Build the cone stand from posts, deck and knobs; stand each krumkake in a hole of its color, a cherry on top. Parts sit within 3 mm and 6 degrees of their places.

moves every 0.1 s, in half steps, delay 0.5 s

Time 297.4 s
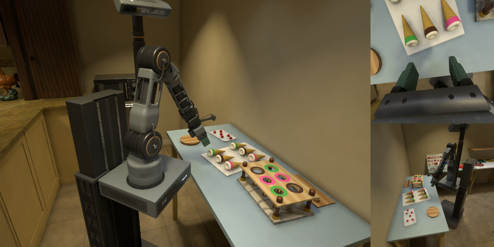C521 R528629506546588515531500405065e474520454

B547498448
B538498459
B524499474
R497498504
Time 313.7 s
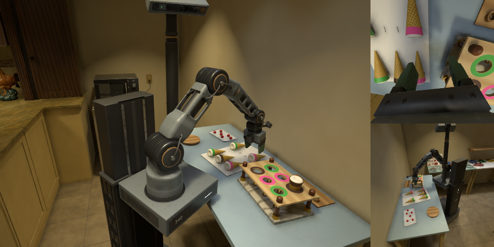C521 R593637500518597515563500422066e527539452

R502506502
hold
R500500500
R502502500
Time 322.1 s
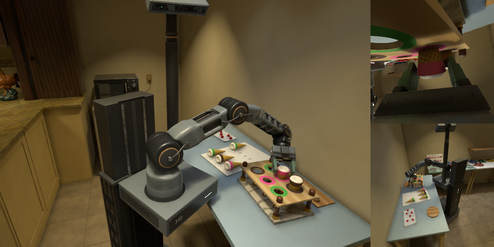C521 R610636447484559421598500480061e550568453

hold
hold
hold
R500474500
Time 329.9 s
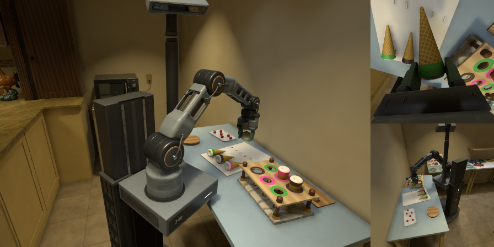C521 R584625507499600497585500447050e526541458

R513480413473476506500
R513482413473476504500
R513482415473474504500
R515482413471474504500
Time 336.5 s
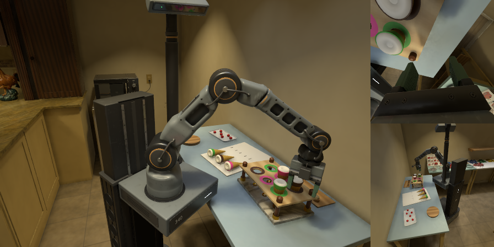C521 R606626404498600497578500437066e533535415

R513506480513526480500
R512508477513526480500
R514508478511526479500
R511512481509524481500
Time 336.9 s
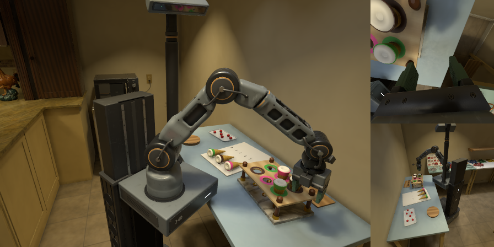C521 R609627400513599510563500422066e531534411

R508516487506518485500
R505510493504510490500
hold
hold
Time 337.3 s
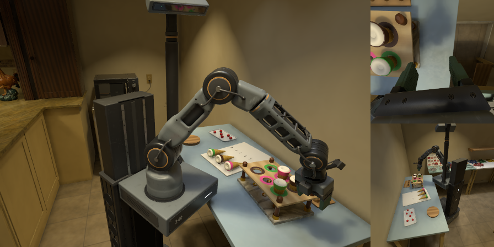C521 R612628395530594516545500411066e529534408

B499500499
B492500491
B479500476
R496498499 B465501459
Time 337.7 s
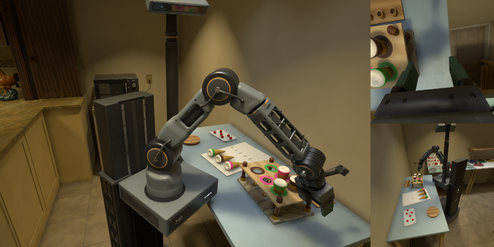C521 R613631393541590515535500406066e529534406

B453502447
B446503440
R498498500 B443503437
B445503439
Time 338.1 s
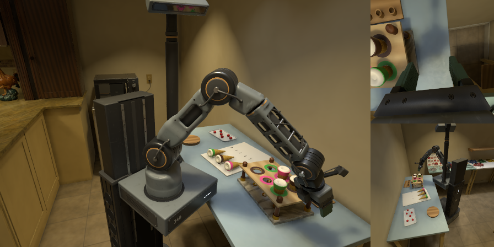C521 R611631391541590515533500405066e528534406

B451502445
R502502500 B460502456
B473501469
R502502500 B487500487
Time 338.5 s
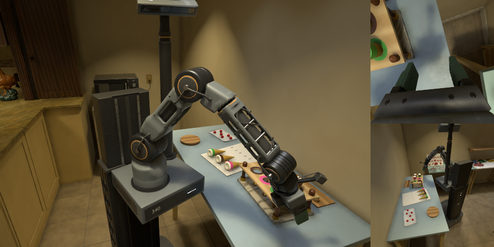C521 R587631383543590507516500401066e510534412

R504502499 B494500504
B489500518
B479500531
R499496508 B469499546
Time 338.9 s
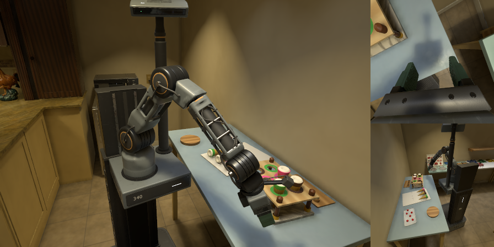C521 R564630381544590500500500400066e491534422

B461498558
B456497567
B452497571
R500500500 B450496573
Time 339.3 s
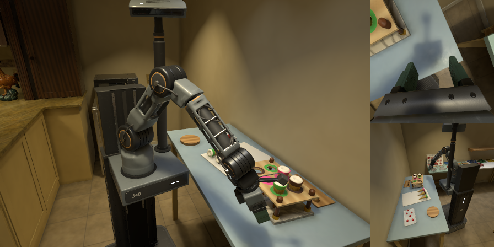C521 R564631387544590502502501400066e488534426

B450496572
B454497567
B458497559
B464498551
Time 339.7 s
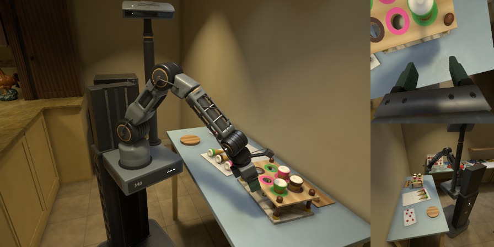C521 R567630426543590509520500402066e486534448

B472498539
R501500496 B482499524
B492499510
R501500494
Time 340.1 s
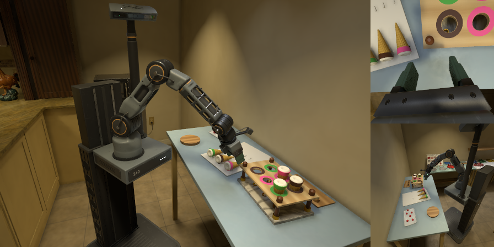C521 R561630471540590518540500409066e477534476

hold
R500500500
hold
hold
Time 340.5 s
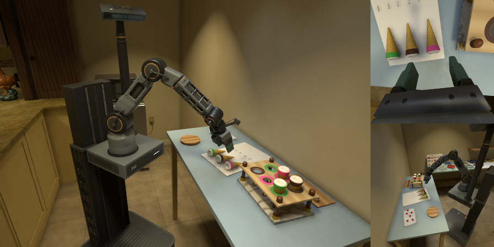C521 R554630493538590522550500413066e469534491

hold
R502520502
R504540503
R506552503
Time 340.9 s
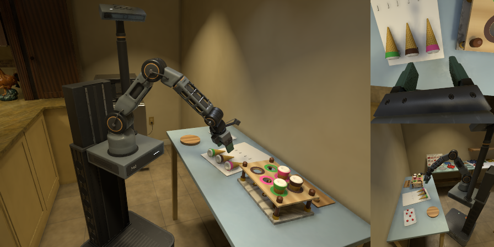C521 R554630492538590522550500413066e469534491

R507554505
R507556507500498500500
R509558505
R511558506
R513556508500498498500
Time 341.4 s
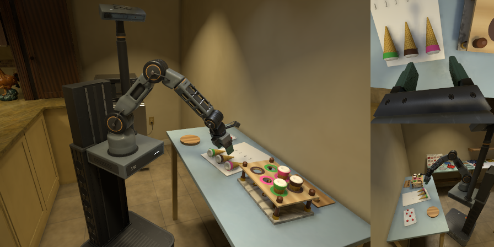C521 R555635492538590522550500413066e471536491

R517552511
R519550511500500500495
R515538510
R509526505
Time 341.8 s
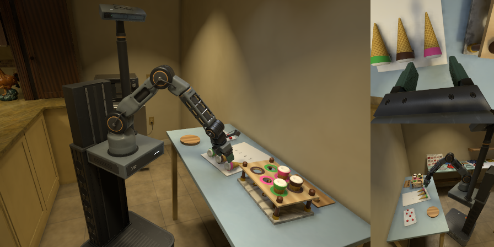C521 R557648494537590522551500414066e478542490

R506512501
hold
hold
R498500500500500500495
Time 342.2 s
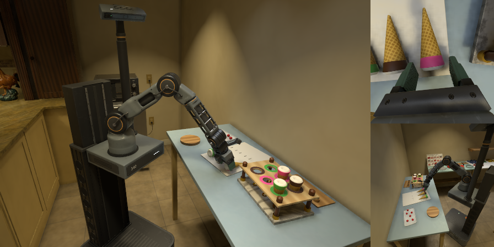C521 R560660496537590523552500414066e486551491

hold
R500500502500500500495
hold
R500500500500500500495
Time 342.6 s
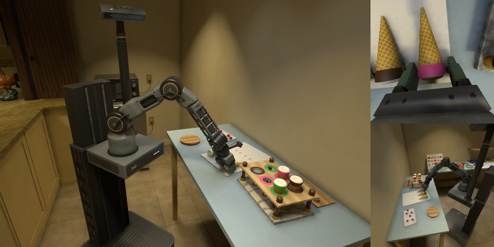C521 R562663496537590523551500414061e488554491

hold
R500500500500500500495
hold
hold
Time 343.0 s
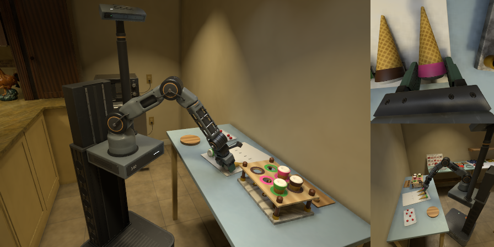C521 R561663497537590523551500414051e488554491

R500474498500500500505
R501444496498498502500
R504420490495490507500
R509410483492482513500
R512416474489476517500
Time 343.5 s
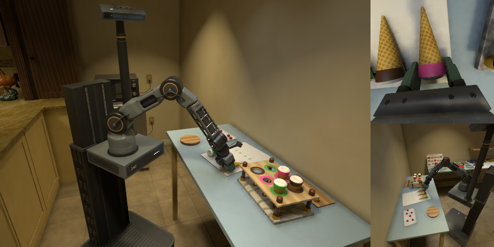C521 R562663497537590523551500414050e488554491

R513430468485472518500
R513442468483472518500
R513450468483472516500
R515456468481472515500
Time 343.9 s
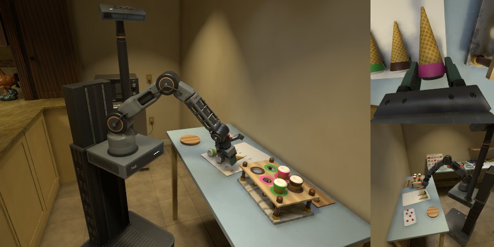C521 R562650495533592522556500417050e484548491

R515460468481472515500
R515464468482472513500
R515466466480472513500
R515470466478470511500
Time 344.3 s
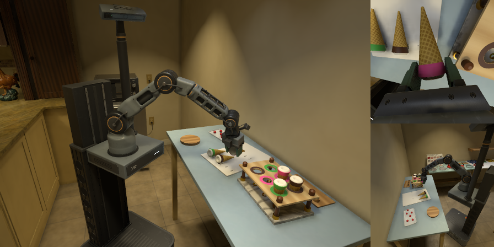C521 R565635489516597517572500431050e482546490

R517472468478470511500
R517472468478472509500
R517474466479472507500
R517474466477472507500
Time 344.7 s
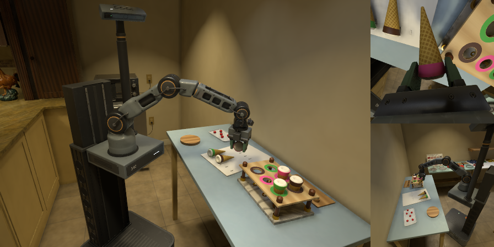C521 R569626481503600505586500448050e486551489

R519476467477472507500
R519478467477472505500
R519480467475472502500
R519480467476472500500
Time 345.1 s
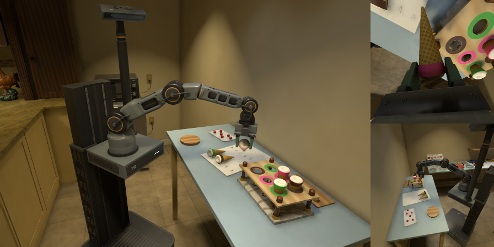C521 R572620474496599488595500469050e490558490

R521480467476470498500
R521482467476470498500
R521482467476472498500
R523484467476472496500
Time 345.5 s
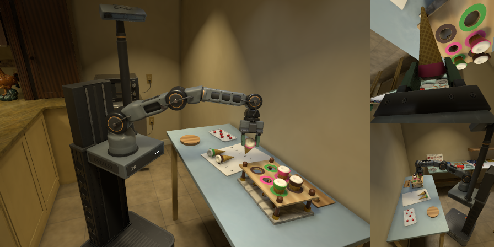C521 R577614466497595470600500491050e494565490

R523486467477472494500
R521488467477472492500
R523490469477470490500
R523494469479470491500
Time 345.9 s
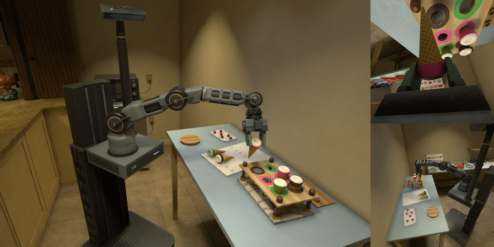C521 R581611459506588453599500513050e494566491

R523498469479472491500
R525504469479472489500
R523512471480472487500
R517522478485478490500
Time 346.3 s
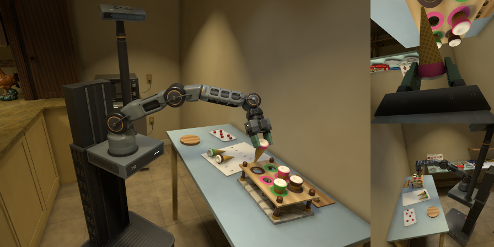C521 R587608451522578441594500535050e492562490

R512530488491486493500
R507522495
R500508498498498500500
hold
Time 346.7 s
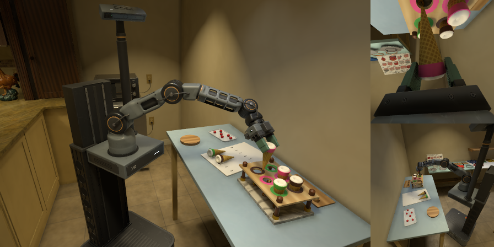C521 R592608445541566437584500555050e490557488

hold
hold
hold
hold
